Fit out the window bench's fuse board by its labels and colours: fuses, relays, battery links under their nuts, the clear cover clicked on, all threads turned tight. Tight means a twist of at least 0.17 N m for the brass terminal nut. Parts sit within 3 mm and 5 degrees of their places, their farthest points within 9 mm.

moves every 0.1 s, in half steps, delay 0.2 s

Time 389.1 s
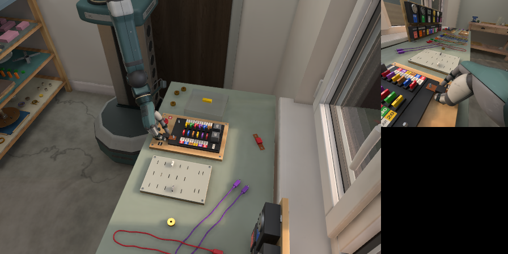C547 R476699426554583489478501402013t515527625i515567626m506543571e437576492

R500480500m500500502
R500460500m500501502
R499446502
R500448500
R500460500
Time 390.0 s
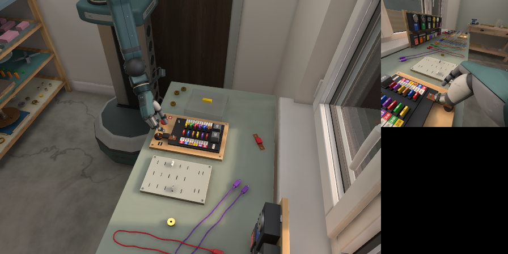C547 R476686426554583489478501402013t515527625i515567626m507543574e435565496

R504498502t500497500i500503500
R514498508500494504500
R528500517502486510500
R542498525503480514500
R552496531502476516500
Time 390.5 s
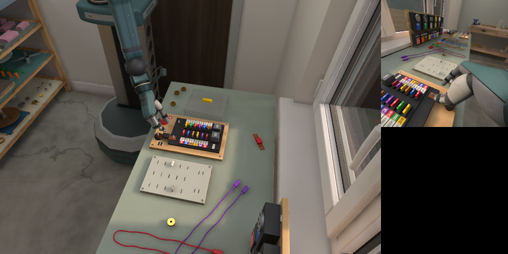C547 R478686427553584491481501402017t515524625i515570626m507543574e436565497

R559496535501472518500
R562498538500468520500
R564498539498468519500
R562498538498468519500
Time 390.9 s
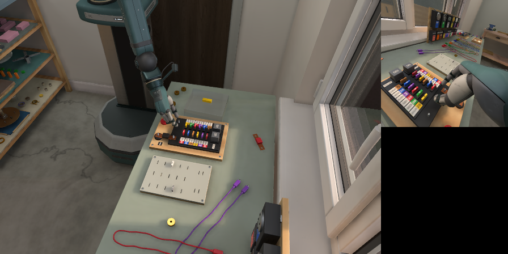C547 R489686434543590501500501400018t515524625i515570626m507543574e441563500

R560496537496468518500
R560498537495468517500
R558498536495468515500
R558498536495468515500
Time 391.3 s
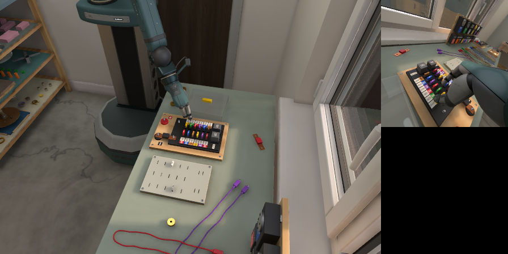C547 R501685442529596508524501403018t515524625i515570626m507543574e447562504

R556498536494466515500
R556498537492466514500
R556498537492466514500
R554498537492466514500
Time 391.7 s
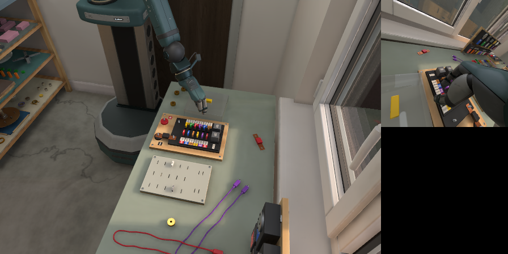C547 R513685450515599508547501412018t515524625i515570626m507543574e453563508

R554498537490466513500
R554498537489466510500
R554500537489468510500
R552500536487468510500
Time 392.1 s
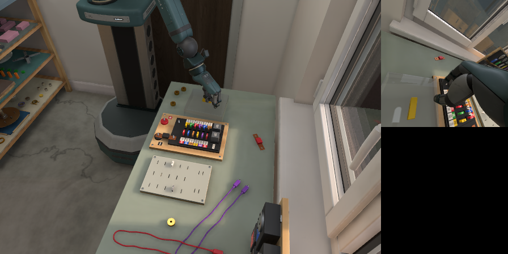C547 R524685457503600504568501426018t515524625i515570626m507543574e458565512

R551500538487466510500
R553498539485466509500
R552498540486466507500
R552498540486468507500
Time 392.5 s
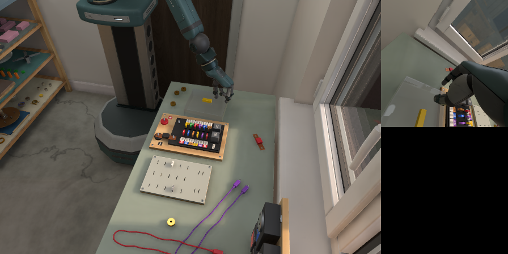C547 R534685464495600494584501446018t515524625i515570626m507543574e464567517

R552500540484468506500
R554500541484468506500
R554500541483468504500
R555500544481468503500
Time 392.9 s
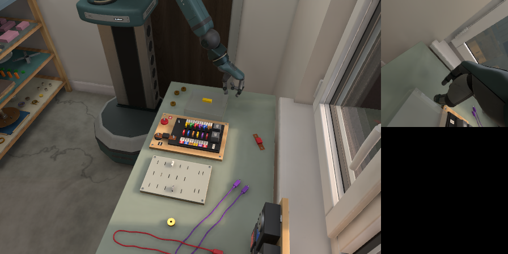C547 R545685472493598481595500468018t515524625i515570626m507543574e469569522

R555500544481468503500
R555500544481468503500
R557500545480468500500
R559500545479470497500
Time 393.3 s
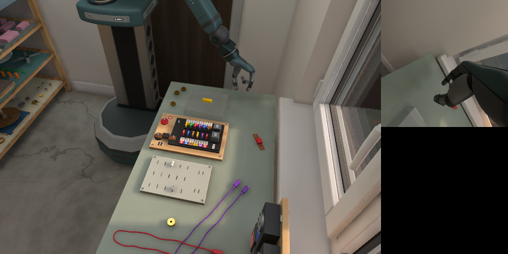C547 R557685480497594467600500491018t515524625i515570626m507543574e474573527

R556500546482472496500
R553502543482474496500
R546500535484478497500
R534500528488484497500
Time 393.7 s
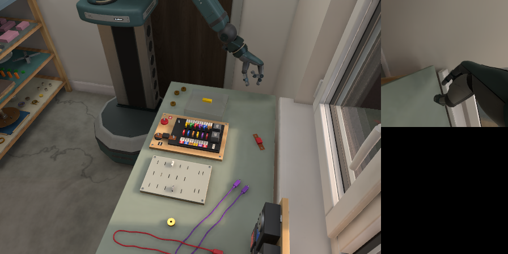C547 R570685489506588454599500513018t515524625i515570626m507543574e478577532

R517500516
R506500507
hold
hold
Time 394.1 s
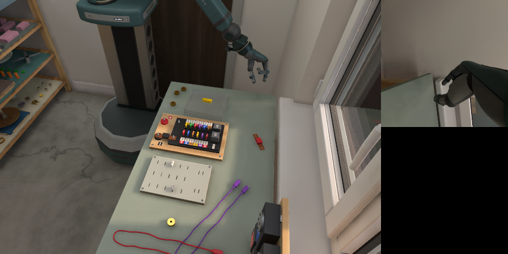C547 R576685493512585448597500523018t515524625i515570626m507543574e480581535

hold
B507500500
B518500500
B531500500
B542500500
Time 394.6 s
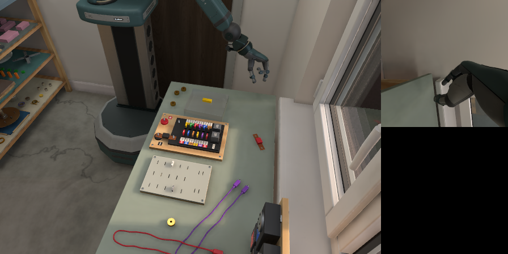C547 R576685493512585448597500523018t515524625i515570626m507543574e480581535

B552500500
B559500501
B563500501
B564500501
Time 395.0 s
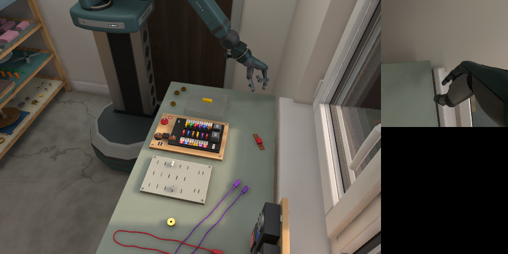C547 R572685476512585448597500523018t515524625i515570626m507543574e477581518

B564500500
B560500500
B553500500
B544500500
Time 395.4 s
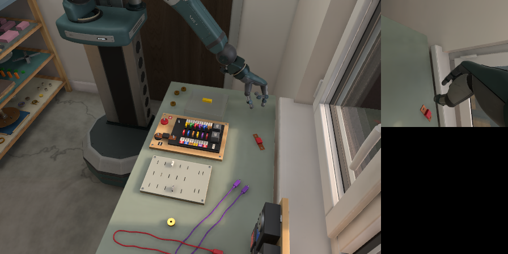C547 R567685449512585448597500523018t515524625i515570626m507543574e471581492

B534500500
B522500500
hold
hold
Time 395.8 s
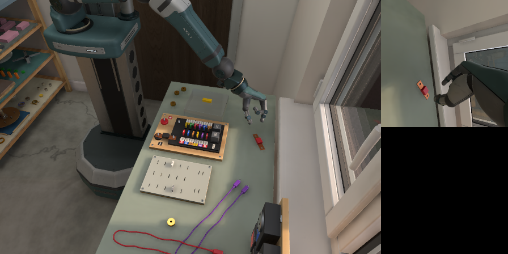C547 R562685430512585449597500523018t515524625i515570626m507543574e466581472

hold
hold
hold
hold
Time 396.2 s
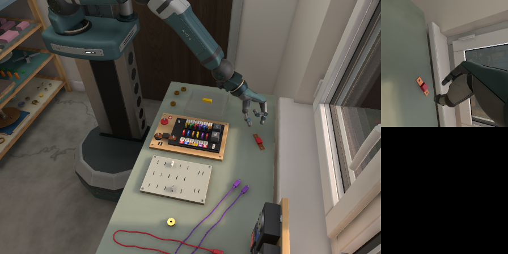C547 R562685429512585448597500523018t515524625i515570626m507543574e466581470

hold
R503510497
R511526494
R521548487
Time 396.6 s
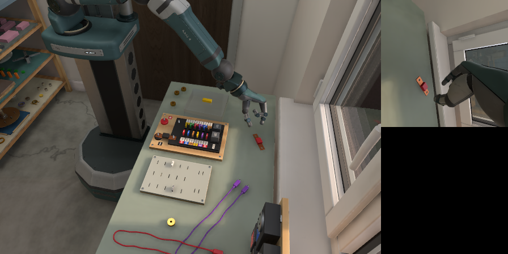C547 R562685428512585448597500523018t515524625i515570626m507543574e466581470

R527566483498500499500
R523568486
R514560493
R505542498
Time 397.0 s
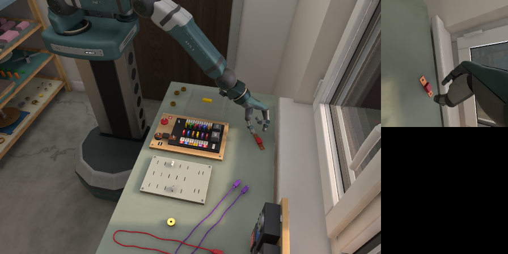C547 R566694426512585448597500523018t515524625i515570626m507543574e468593469

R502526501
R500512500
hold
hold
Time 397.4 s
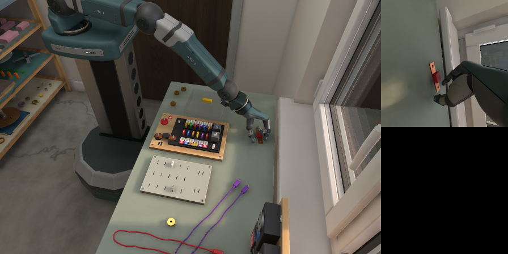C547 R568704425512585448597500523018t515524625i515570626m507543574e468606469

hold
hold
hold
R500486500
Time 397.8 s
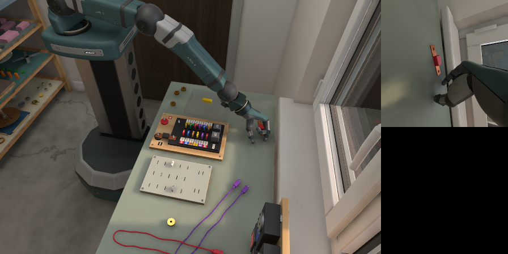C547 R568705424513584448597500523018t515524625i515570626m507543574e468606469

R500468500
R499442502
R496422498
R487422481502504501500
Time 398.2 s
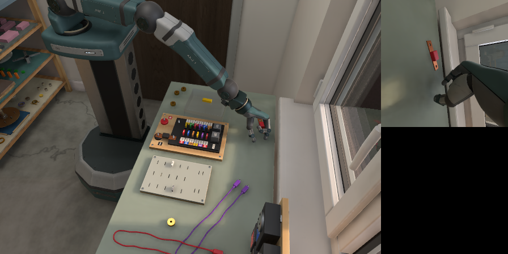C547 R568701424513584448597499523018t515524625i515570626m507543574e468602469

R474436460504510502500
R457464438505514502500
R446488424505518502500
R441498415506520501500
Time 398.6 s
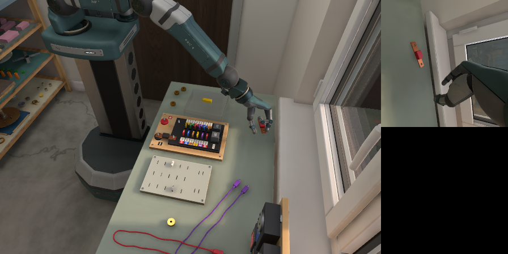C547 R565686421511585448598499520018t515524625i515570626m507543574e466588467

R440500413506522501500
R440498413506522501500
R440500413506522501500
R442500418506520501500
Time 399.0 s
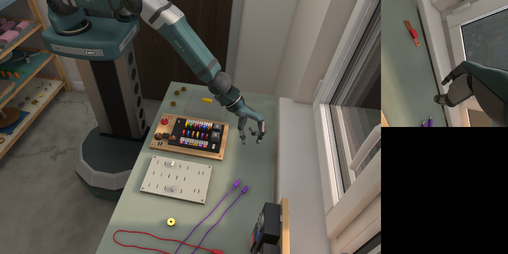C547 R553685404503587451600500505018t515524625i515570626m507543574e462584460

R448500425504518500500
R461498444504514500500
R474500465502508501500
R487500481500504500500
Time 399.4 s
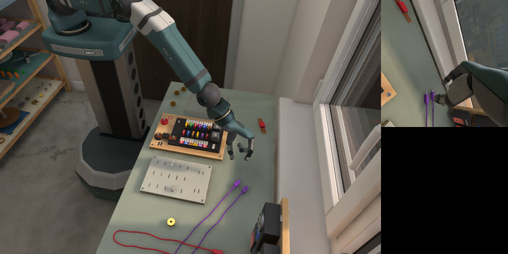C547 R541685387496589455600500490018t515524625i515570626m507543574e457584452

hold
hold
hold
B496500500
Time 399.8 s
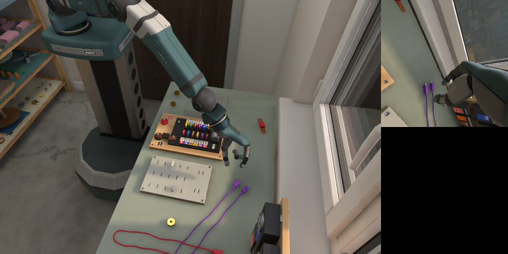C547 R537685382494590457599500486018t515524625i515570626m507543574e455584450

B485500500
B469500500
B455500500
R500496504 B447500500
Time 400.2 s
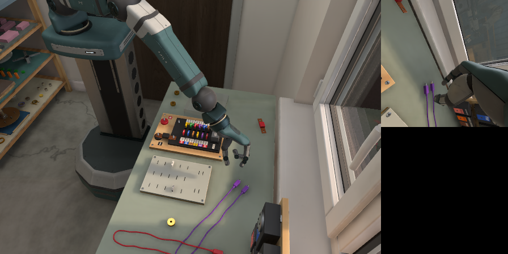C547 R538685384494590457599500486018t515524625i515570626m507543574e456584452

B446500500
B450500500
B460500500
B474500500
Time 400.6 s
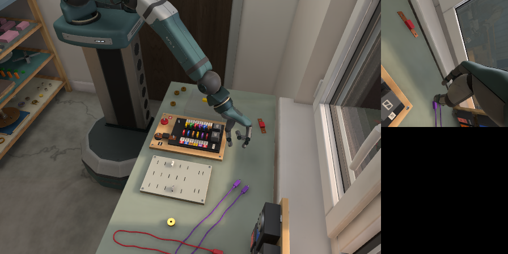C547 R542685405494590457599500486018t515524625i515570626m507543574e460584473

B489500502
B499500512
B502500529
R503500503 B501500546
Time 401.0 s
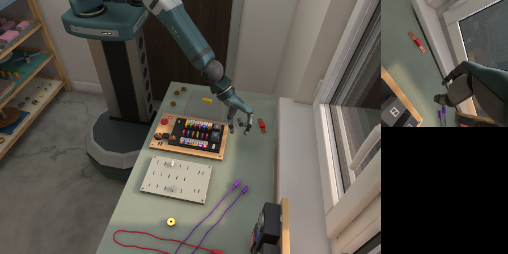C547 R545685418494590456599500486018t515524625i515570626m507543574e463584485

R504498506 B499500558
B499500562
B500500558
R498500499500500500500 B501500546
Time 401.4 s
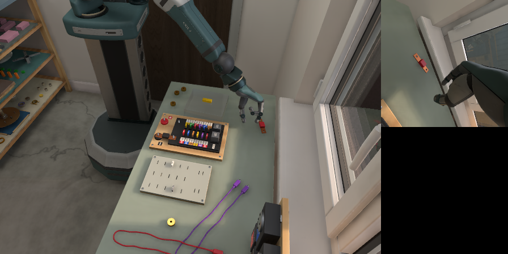C547 R561685436500590456600500498018t515524625i515570626m507543574e470584492

B500500530
R499500497 B500500513
R497500497
hold
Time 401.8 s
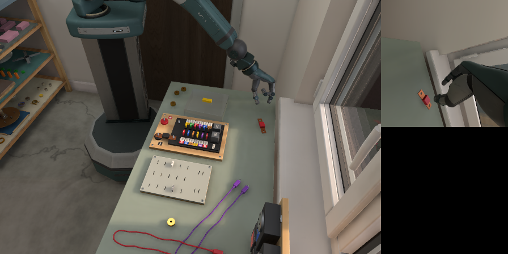C547 R575685460506590457599500513018t515524625i515570626m507543574e478584503

hold
R501498503
hold
hold
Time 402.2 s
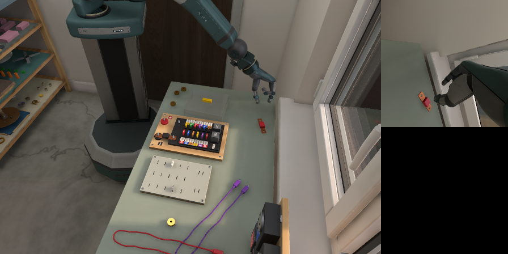C547 R575685460506590457599500513018t515524625i515570626m507543574e478584503

R499500497
R499500487500502500500
R499500473500504500500
R498500451500506500500
R498498436500508500500
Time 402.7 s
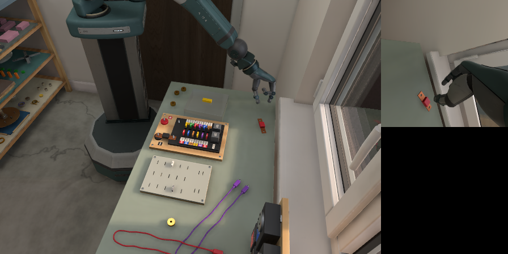C547 R575685459506590456599500512018t515524625i515570626m507543574e478585503

R496500444500508500500
R497500462500506500500
R500500480
R499498493
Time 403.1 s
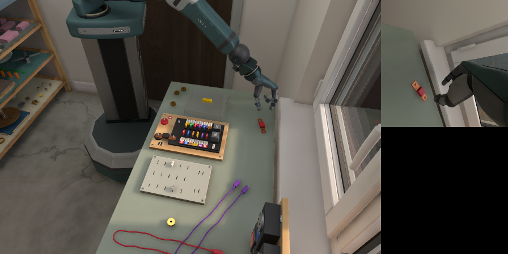C547 R574685448503590456600500507018t515524625i515570626m507543574e477590498

hold
hold
R500512500
R500528500
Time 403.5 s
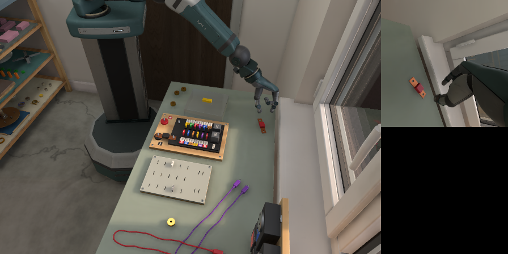C547 R574685445503590456600500506018t515524625i515570626m507543574e476591497

R501550503
R502566505
R502568505
R501558503
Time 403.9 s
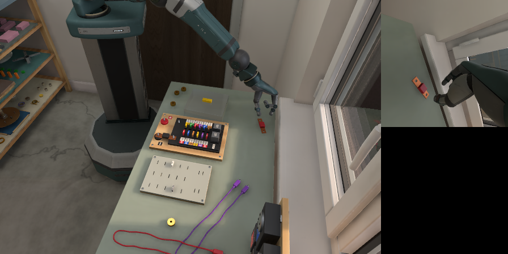C547 R574690445502590456600500506018t515524625i515570626m507543574e477596497

R500540500
R500526500
hold
R499504502
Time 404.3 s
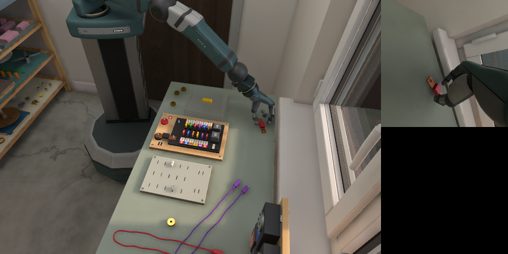C547 R575703446503590457600500506018t515524625i515570626m507543574e477608497

hold
hold
R500500500498498499500t500507500i500493500
hold
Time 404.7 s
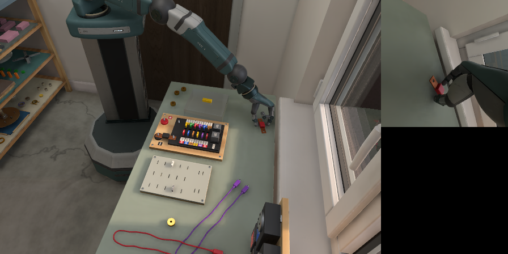C547 R575704446503590456600500506018t515524625i515570626m507543574e477610497

Rt500507499i500493499
Rt500506499i501493499
Rt500505500i501494500
Rt500503499i500496499
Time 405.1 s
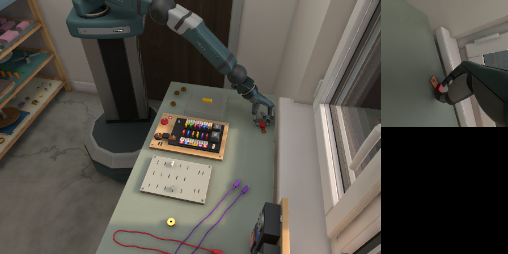C547 R575705446503590456600500507008t515530625i515563626m507543574e477610497

R497498501t501507498i501493498m500500497
R497490501t501512496i501489496
R500476500t501513496i502488496m500500497
R500452500t501514496i502486496m500500497
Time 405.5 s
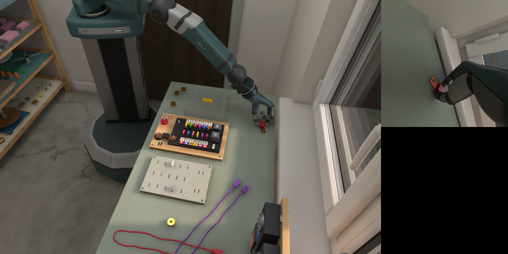C547 R575704446503590456600500507007t515531625i516562626m507544573e477610497

R498432504m500500497
R490422522500498500500m500500497
R478428545500494500500m500500497
R468454573499492502500
